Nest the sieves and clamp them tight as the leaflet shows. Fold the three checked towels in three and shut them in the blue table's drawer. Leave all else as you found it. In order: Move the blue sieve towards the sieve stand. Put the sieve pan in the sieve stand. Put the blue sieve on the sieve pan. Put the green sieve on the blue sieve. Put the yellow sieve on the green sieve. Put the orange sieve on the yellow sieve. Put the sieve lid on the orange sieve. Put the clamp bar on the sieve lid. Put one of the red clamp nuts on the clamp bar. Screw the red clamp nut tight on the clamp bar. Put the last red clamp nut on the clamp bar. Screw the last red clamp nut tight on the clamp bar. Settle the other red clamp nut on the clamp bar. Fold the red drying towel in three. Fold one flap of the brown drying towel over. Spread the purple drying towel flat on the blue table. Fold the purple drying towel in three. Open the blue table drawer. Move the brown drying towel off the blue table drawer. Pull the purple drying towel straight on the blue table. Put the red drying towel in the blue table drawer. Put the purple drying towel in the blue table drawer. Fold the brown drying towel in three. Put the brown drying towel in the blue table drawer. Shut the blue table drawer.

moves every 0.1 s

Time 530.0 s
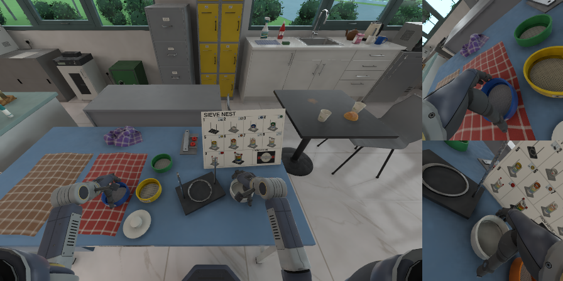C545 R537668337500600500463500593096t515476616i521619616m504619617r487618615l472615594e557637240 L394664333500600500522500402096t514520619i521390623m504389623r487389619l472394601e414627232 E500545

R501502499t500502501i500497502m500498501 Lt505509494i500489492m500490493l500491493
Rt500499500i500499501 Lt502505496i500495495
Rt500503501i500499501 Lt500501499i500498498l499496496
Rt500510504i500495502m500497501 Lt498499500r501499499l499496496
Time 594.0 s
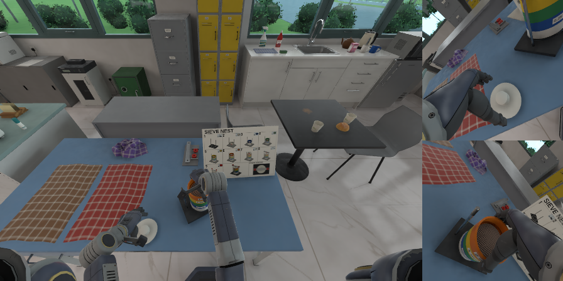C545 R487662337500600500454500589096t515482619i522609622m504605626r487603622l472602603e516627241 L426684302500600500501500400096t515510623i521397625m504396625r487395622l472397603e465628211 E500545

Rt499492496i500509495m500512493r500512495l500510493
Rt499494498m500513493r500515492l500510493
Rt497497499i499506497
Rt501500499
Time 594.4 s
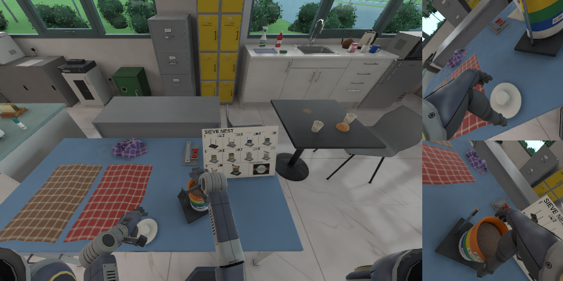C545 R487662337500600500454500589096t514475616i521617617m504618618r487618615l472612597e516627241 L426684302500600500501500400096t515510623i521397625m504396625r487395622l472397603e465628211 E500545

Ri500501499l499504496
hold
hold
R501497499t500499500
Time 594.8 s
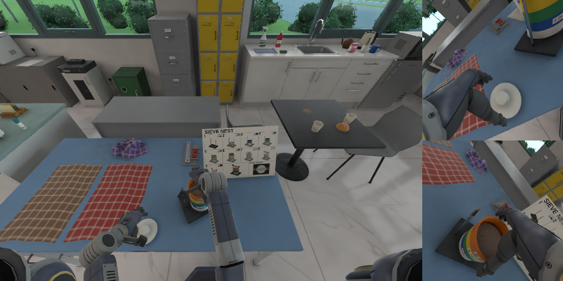C545 R487662337500600500454500589096t515475615i521618616m504619618r487620614l472613596e516627241 L426684302500600500501500400096t515510623i521397625m504396625r487395622l472397603e465628211 E500545

R501495499e502502501
R501490499
R501485498
R502482496
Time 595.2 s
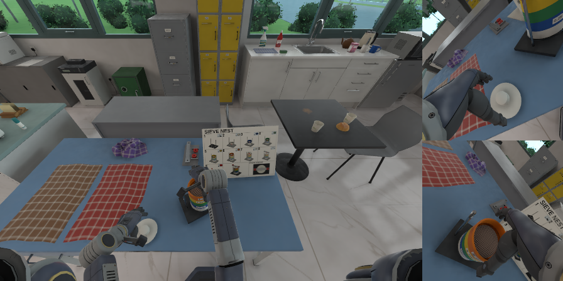C545 R487657337500600500454500589096t515475616i521618616m504619618r487620614l472613596e515626242 L426684302500600500501500400096t515510623i521397625m504396625r487395622l472397603e465628211 E500545

R504482492
R508484485
R512488478
R516492471
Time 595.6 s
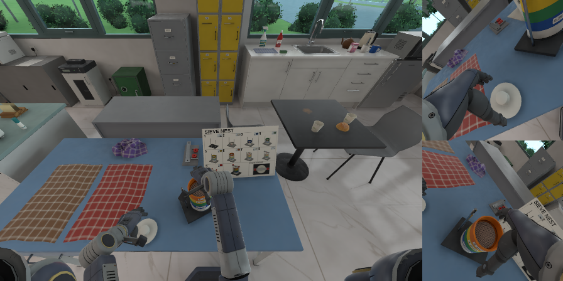C545 R490652331500600500454500589096t515475616i521618616m504619618r487620614l472613596e517627238 L426684302500600500501500400096t515510623i521397625m504396625r487395622l472397603e465628211 E500545

R519494466e535515481
R522495465e545516483
R524496468e550514487
R527497475e537507486
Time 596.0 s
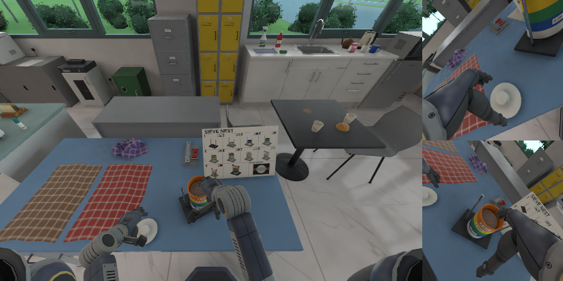C545 R499649317500600501454500589096t515475616i521618616m504619618r487620614l472613596e536634231 L426684302500600500501500400096t515510623i521397625m504396625r487395622l472397603e465628212 E500545

R530498482e514499480
R535500486e501495477
R541502490
R546502494
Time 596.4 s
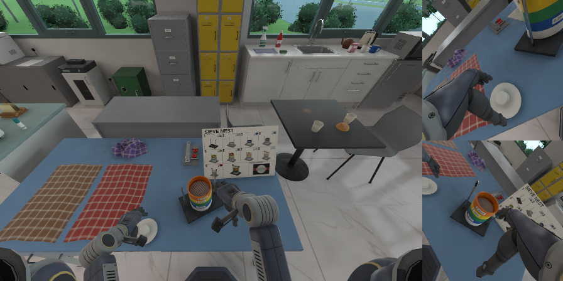C545 R516649311500600500454500589096t515475616i521618616m504619618r487620614l472613596e538632221 L426684302500600500501500400096t515510623i521397625m504396625r487395622l472397603e465628212 E500545

R548502496t500501500m500499500r500499500
R548503498
R546503499500503499500t500501501i500499501m500498501r500499501l499500500
R543503499500507499500t500502502i499500500m499500500r500498502l499500500e491499506
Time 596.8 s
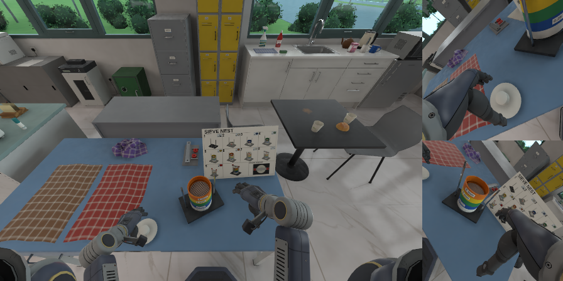C545 R536650310500600500456500590096t515476616i521618617m504618618r487619614l472612596e535631220 L426684302500600500501500400096t515510623i521397625m504396625r487395622l472397603e464628212 E500545

R540503499500510500500t500506502i500497501m500498500r500495504l500498502e490499506
R537504500500512500500t500502501i500495503m500495503r500496503e492499506
R536504501500514500500t500503502i500496503m500496503r500495503l500498502
R535504501500516500500m500497503r500495503l500497502
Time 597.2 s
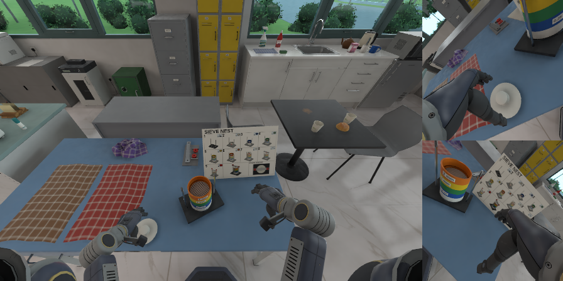C545 R553652311499600500475500597096t515480619i521614619m504614621r488613618l472610599e531631223 L426684302500600500501500400096t515510623i521397625m504396625r487395622l472397603e464628212 E500545

R535504501500516499500t500503502i500496503m500496503r500495503l500496503
R532504500500515499500i500495503m500495503r500496502l500496502
R528504500500513500500t500505503i500494504m500495503r500497502l500497502
R521502500500510500500t500505503i500495503m500496502r500498501
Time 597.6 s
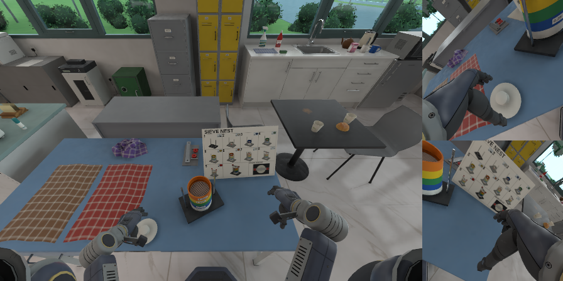C545 R565654311500600500494500600096t515483621i521609623m504609624r488608621l472605601e531631226 L426684302500600500501500400096t515510623i521397625m504396625r487395622l472397603e464628212 E500545

R513501500500507500500i500498501m500499500
R506500500t500501500i500498500m500499500
R502500499t500502500
hold
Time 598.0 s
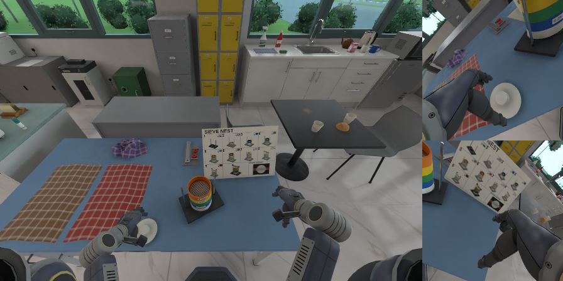C545 R568654311500600500500500600096t515488622i521602625m504607625r488607622l472605602e531632227 L426684302500600500501500400096t515510623i521397625m504396625r487395622l472397603e464628212 E500545

Rt500501501
hold
hold
Li501499499r500513501l500504502
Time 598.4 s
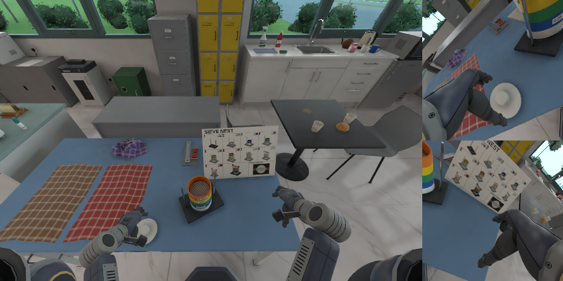C545 R568654311500600500500500600096t515488623i521602625m504607625r488607622l472605602e531632227 L426684302500600500501500400096t515510623i521397625m504396625r487396622l472397603e464628212 E500545

Lt500501500i502498499m501499500r500538493l502524506
Lt500502500i503497499m502498500r502559467l506555493
Lr502545450l507558465
Lr502522459l504534454
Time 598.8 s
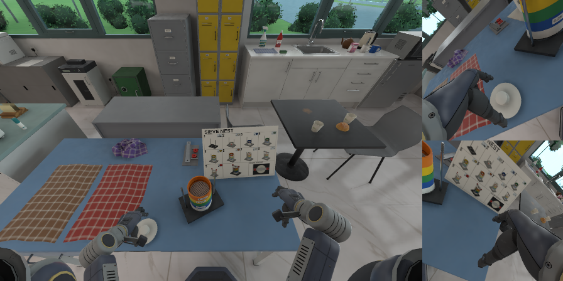C545 R568654311500600500500500600096t515488623i521602625m504607625r488607622l472605602e531632227 L426684302500600500501500400096t515512623i524397625m506394625r489458580l479461583e464628212 E500545

Lr501504481l501507469
Ll500498489
Lr500500498l501500497
Lr500500496l500500496
Lt500499500i500499499m500501500r500500498l500500498
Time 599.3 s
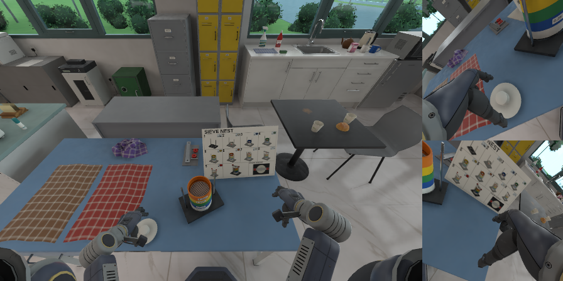C545 R568654311500600500500500600096t515488623i521602625m504607625r488607622l472605602e531632227 L426684302500600500501500400096t515512623i524396625m506394625r490460569l479461562e464628212 E500545

Lr500500498l500500498
L500501500t500496501i500501500m500502500
L500503500500501500500t500494502r500499499
L500505499t500495501m500502500
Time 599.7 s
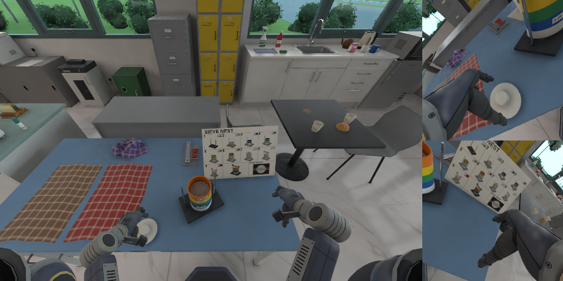C545 R568654311500600500500500600096t515488623i521602625m504607625r488607622l472605602e531632227 L426685302500600500500500400095t515509624i523402627m506396625r490460567l479461560e464628212 E500545

L500506499t500494500i500499499m500506500
L500507499t500496500i500500499m500507500
L500507500t500496500i500505499
L500507500t500495500m500507500
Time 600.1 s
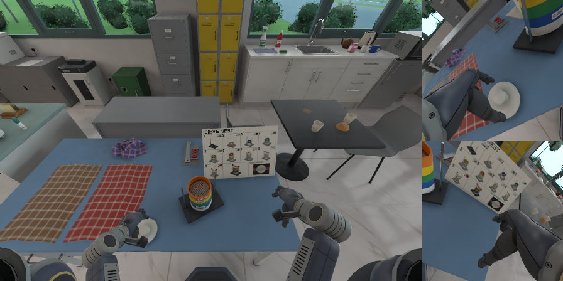C545 R568654311500600500500500600096t515488623i521602625m504607625r488607622l472605602e531632227 L426688302500600500500500400083t515502624i523406628m506402625r490460566l479461559e464629212 E500545

L501507500i501503498
L501507500t500494500i501506499m500506500
L500507499i500508499m501505500
L500506499t500496500i500503500m501505500
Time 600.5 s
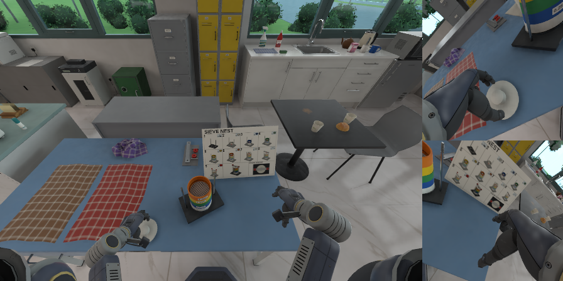C545 R568654311500600500500500600096t515488623i521602625m504607625r488607622l472605602e531632227 L426691303500600500500500400069t515496625i524414626m506410625r490460566l479461559e463629212 E500545

L500504499t500496500i500504500m500505500
L500503500t500496500m500505500
Lt500496500m500505500
Lt500499500m500501500
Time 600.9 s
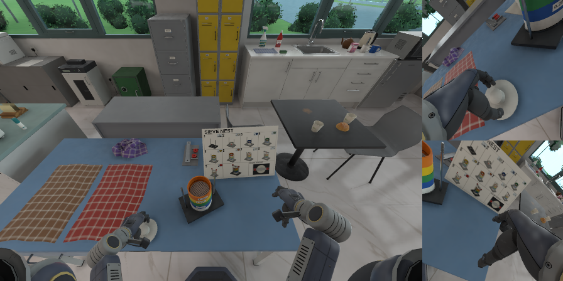C545 R568654311500600500500500600096t515488623i521602625m504607625r488607622l472605602e531632227 L426693303500600500500500400059t515491625i524418626m506417625r490460566l479461559e463629213 E500545

Lt500493500i500504500m500503500r500500499l500499499
Lt499500500i500500499m499500500r500500499l500499500
Lt500499500i500499500m500501500r500501500
L500500499
L500501499
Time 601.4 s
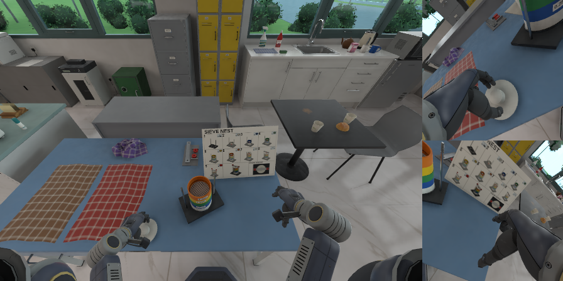C545 R568654311500600500500500600096t515488623i521602625m504607625r488607622l472605602e531632227 L426693303500600500500500400056t515489625i524418625m506418625r490460566l478460559e463629213 E500545

L501503499
L501504499r500499500
L500505499
L500506499
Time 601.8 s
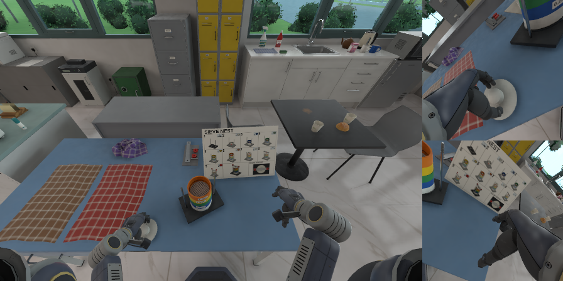C545 R568654311500600500500500600096t515488623i521602625m504607625r488607622l472605602e531632227 L426694303500600500500500400056t515488625i524418625m506418625r490460566l478460559e463629213 E500545

L500505499
hold
L500501499
Le504500501
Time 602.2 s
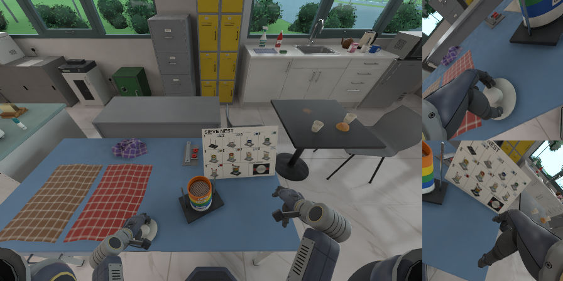C545 R568654311500600500500500600096t515488623i521602625m504607625r488607622l472605602e531632227 L426696303500600500500500400056t515488625i524418626m506418625r490460566l478460559e463629213 E500545

hold
hold
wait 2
Lt500496500i500505500m500505500
hold
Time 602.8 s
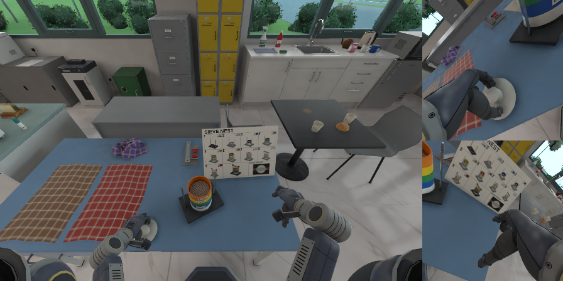C545 R568654311500600500500500600096t515488623i521602625m504607625r488607622l472605602e531632227 L426696303500600500500500400054t515488625i524419626m506419625r490460566l478460559e464629213 E500545

Lt500495500i500505500m500505500
Lt500496500i500505500m500505500
Lt500496500i500505500m500505500
Lt500496500i500506500m500505500
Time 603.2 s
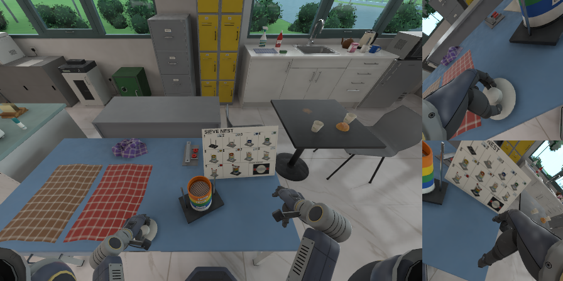C545 R568654311500600500500500600096t515488623i521602625m504607625r488607622l472605602e531632227 L426696303500600500500500400041t515482625i524426626m506426625r490460566l478460559e464629213 E500545

Lt500496500i500506500m500505500
Lt500495500i500506500m500505500
Lt500500499i500506500m500499500
Lt500494499i500503499m500502499
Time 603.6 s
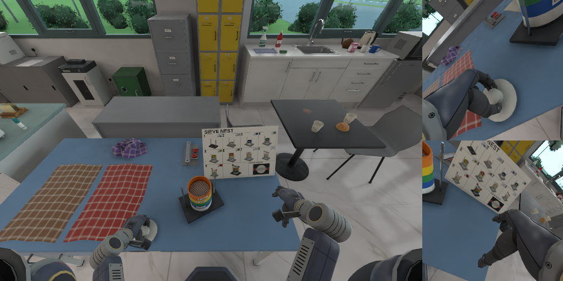C545 R568654311500600500500500600096t515488623i521602625m504607625r488607622l472605602e531632227 L426696303500600500500500400036t515481625i524431626m506429626r490460566l478460559e464629213 E500545

Lt501485497i499505498m500506498r500500497l501500498
Lt502481496i499506498m500508498
Lt501485497m500506498r500500497l501500497
Lt501485497i499508498m499507498r500500497
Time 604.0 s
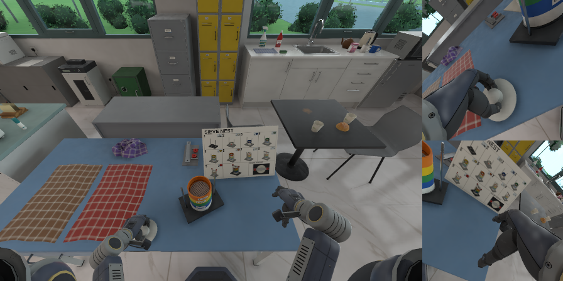C545 R568654311500600500500500600096t515488623i521602625m504607625r488607622l472605602e531632227 L426696302500600500500500400033t515479624i524431625m507430625r490460564l479460558e464629213 E500545

Lm499508498r500500497l500500498
Lt501484497r500500497l500500498
Lr500500497l500500498
Ll500499498
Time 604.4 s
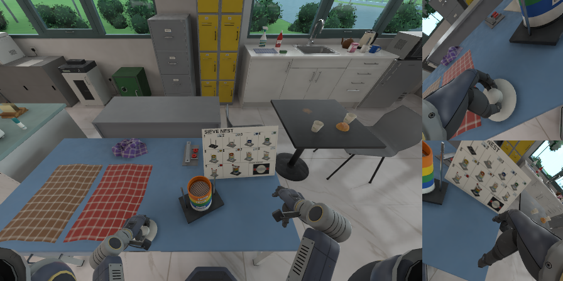C545 R568654311500600500500500600096t515488623i521602625m504607625r488607622l472605602e531632227 L426696302500600500500500400033t515479624i524432625m506430625r490460559l479460554e464629213 E500545

Lt501483496r500499497l500499498
L500499500i498509498m500508497l500499498
L500497500t501482496l500499498
L500494499m500509497r499499499
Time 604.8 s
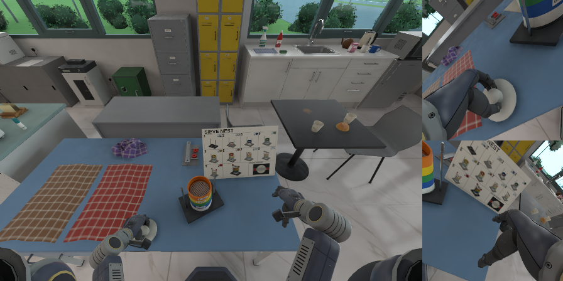C545 R568654311500600500500500600096t515488623i521602625m504607625r488607622l472605602e531632227 L426696303500600500500500400033t515479624i523432625m506430625r490459557l478459552e464629213 E500545

L500491499t501481496
L501487499r500498499
L502482500
L504475502t502480495i499510497
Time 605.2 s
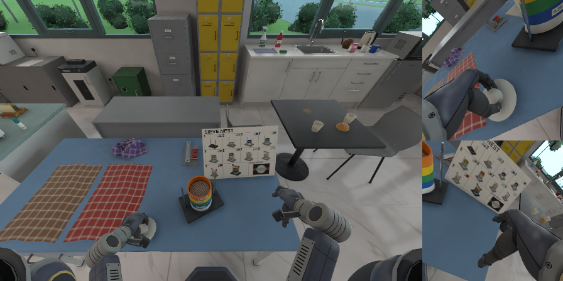C545 R568654311500600500500500600096t515488623i521602625m504607625r488607622l472605602e531632227 L426689303500600500500500400033t515478624i523431625m506430625r490457556l478458551e464629213 E500545

L508468505m500510497
L511463507
L513458509
L515455510
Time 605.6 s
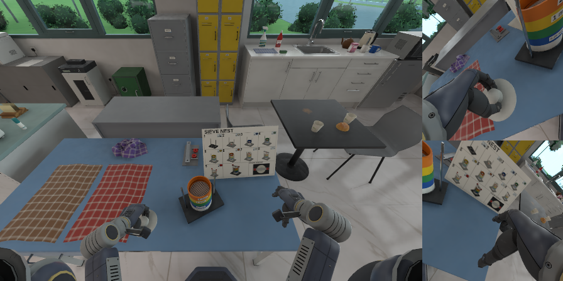C545 R568654311500600500500500600096t515488623i521602625m504607625r488607622l472605602e531632227 L431672307500600500500500400033t515479624i524432625m506430625r490457556l478458551e464629212 E500545

L516454510
L517455511
L519457513
L521459514
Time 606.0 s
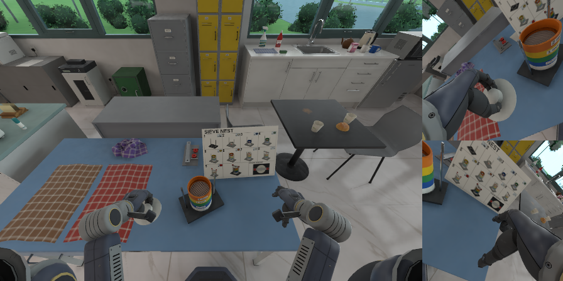C545 R568654311500600500500500600096t515488623i521602625m504607625r488607622l472605602e531632227 L439653312500600500500500400033t515479624i524432625m506430625r490457556l478458551e459632218 E500545

L524461515
L527464517
L530469518501499500500
L531474518501498500500
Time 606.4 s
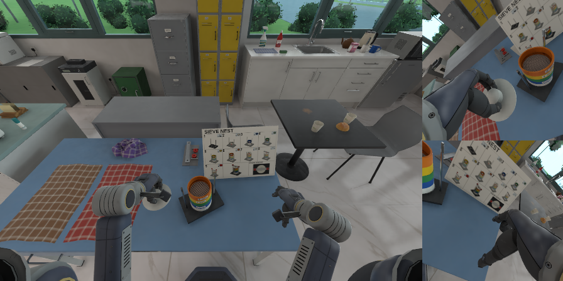C545 R568654311500600500500500600096t515488623i521602625m504607625r488607622l472605602e531632227 L450640319500600500501500400033t515479624i524432625m506430625r490457556l478458551e451636232 E500545

L533482516500497500500
L534490515500495500500
L535495514500494500500
L536498514500493499500t500480495i499510498
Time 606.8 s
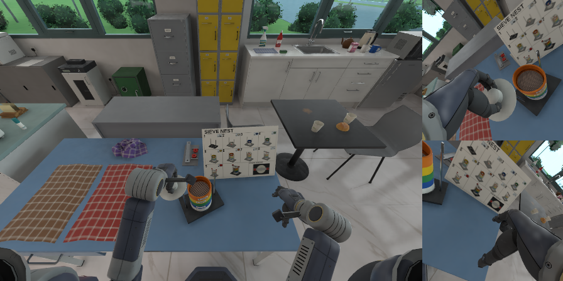C545 R568654311500600500500500600096t515488623i521602625m504607625r488607622l472605602e531632227 L466634327499600500509500400033t515479624i524432625m506430625r490457556l478458551e447637247 E500545

L536499514500493499500
L535500514500493500500
L534501514501493500500
L532502512501493499500
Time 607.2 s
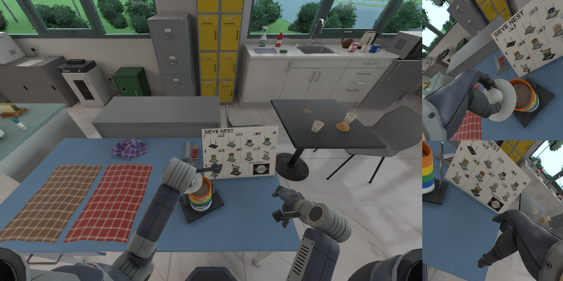C545 R568654311500600500500500600096t515488623i521602625m504607625r488607622l472605602e531632227 L481635333499600501520501402032t514478624i524432625m506430625r490457556l478458551e448635260 E500545

L526505510500494499500
L519509508500496500500
L511514505500498500500
L505518502t503480495
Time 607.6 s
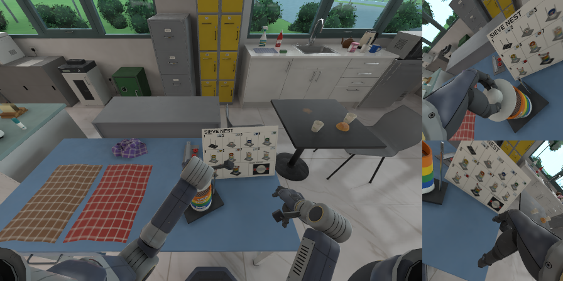C545 R568654311500600500500500600096t515488623i521602625m504607625r488607622l472605602e531632226 L488639336499600500525500403032t514478624i524432625m506430625r490457556l478458551e450634265 E500545

L500521500
L498521499
L498517499501499500500
L499513500
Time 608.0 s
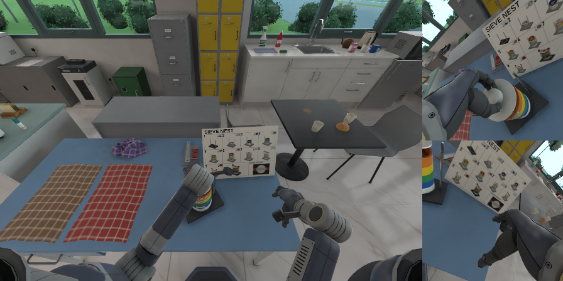C545 R568654311500600500500500600096t515488623i521602625m504607625r488607622l472605602e531632227 L488648337500600500525500403033t515478624i524432625m506430625r490457556l478458551e449635260 E500545

L500509499
L500504499
hold
hold
L499500499
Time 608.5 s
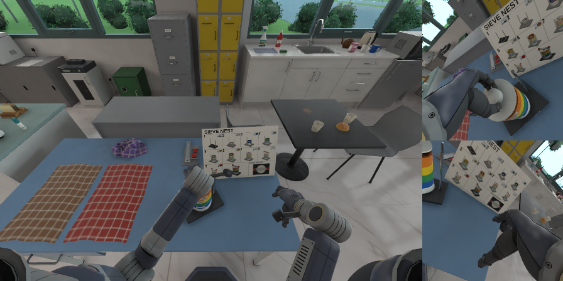C545 R568654311500600500500500600096t515488623i521602625m504607625r488607622l472605602e531632227 L488650337500600501526501403033t515478624i524432625m506430625r490457556l478458551e449635259 E500545

hold
L499502500
L499503500
L499503499
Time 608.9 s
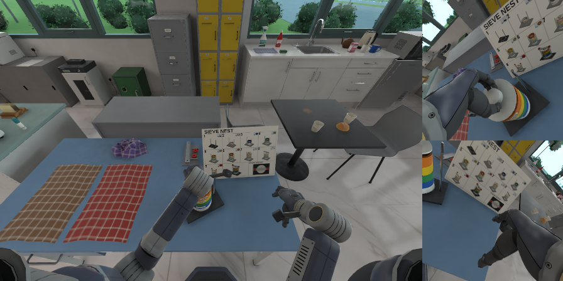C545 R568654311500600500500500600096t515488623i521602625m504607625r488607622l472605602e531632227 L488652337500600501526501403033t515478624i524432625m506430625r490457556l478458551e449636258 E500545

L499504499
L499504499
L500504499
L500503499
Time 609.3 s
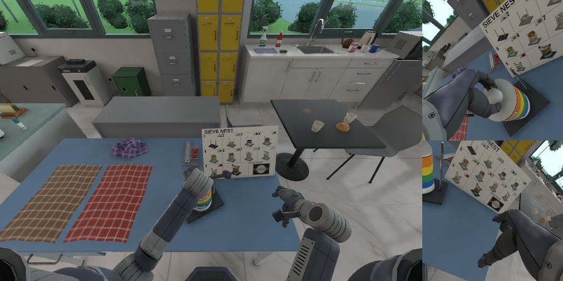C545 R568654311500600500500500600096t515488623i521602625m504607625r488607622l472605602e531632227 L488654337500600501526501403033t515478624i524432625m506430625r490457556l478458551e448636257 E500545

L500502499
L500501499
L500501499
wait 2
Lt500490498i499505499m500505498
Lt500501500i500501500m500501500
Lt500501500i500498500m500499500
Lt500502500i500497500m500497500
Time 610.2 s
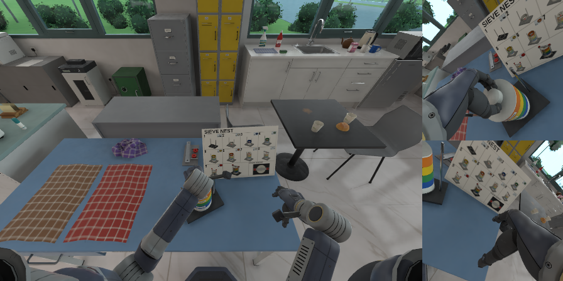C545 R568654311500600500500500600096t515488623i521602625m504607625r488607622l472605602e531632227 L488654337500600501526501403035t515481624i524432626m506430625r490457556l478458551e448636257 E500545

Lt500503500i500496500m500496500
Lt500507500i500491500m500492500r500501502l500501501
Lt500514500i500485500m500488500r500503503l501503503
Lt500515499i499485499r500502506l501502505
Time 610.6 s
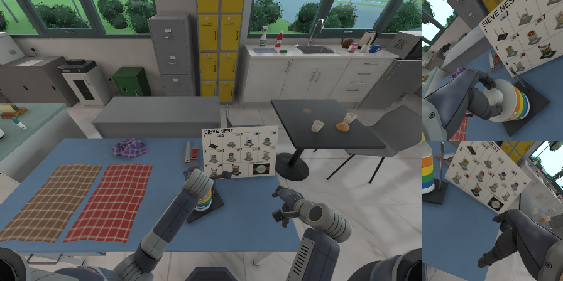C545 R568654311500600500500500600096t515488623i521602625m504607625r488607622l472605602e531632227 L488654337500600501526501403052t515487624i524421626m506420625r490459558l478460552e448636257 E500545

Lt500512499i499489499r500501504l500501503
Lt500505500i500497500m500497500l500500502
Lt500497500i500502500r500500502l500500502
Lt500494500m501498500
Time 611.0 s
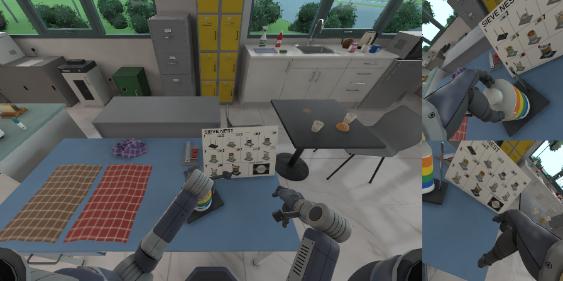C545 R568654311500600500500500600096t515488623i521602625m504607625r488607622l472605602e531632227 L488654337500600501526501403069t515497624i524412625m506415625r490460562l478461556e448636257 E500545

Lt500495500i500502500r500500502l501500502
Lr500500502
Lt500498501m500499501r500500502l500500502
L500499499t500498501r500500502
L500496499l500500501
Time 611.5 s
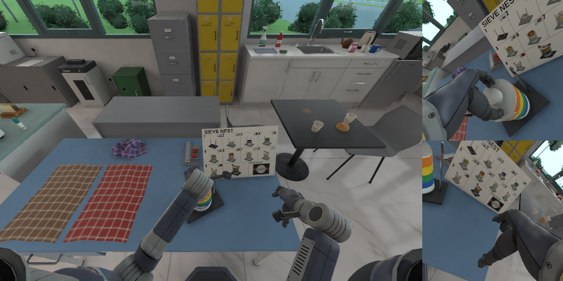C545 R568654311500600500500500600096t515488623i521602625m504607625r488607622l472605602e531632227 L488654337500600501526501403063t515492625i524414625m507414626r490460565l478461559e448636257 E500545

L500490499
L499483499m500501500
L498479499
L496477499
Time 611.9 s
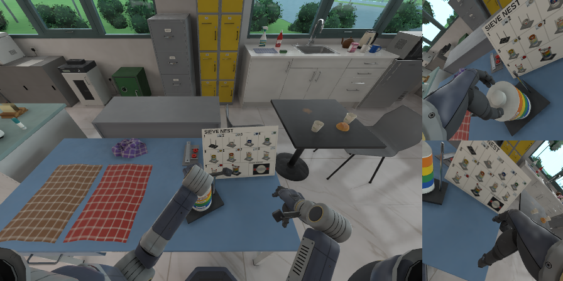C545 R568654311500600500500500600096t515488623i521602625m504607625r488607622l472605602e531632227 L488648337500600501526501403062t515491625i524414625m507414626r490460566l479461559e449635260 E500545

L490477499e498497512
L481481499
L471485499
L463490499
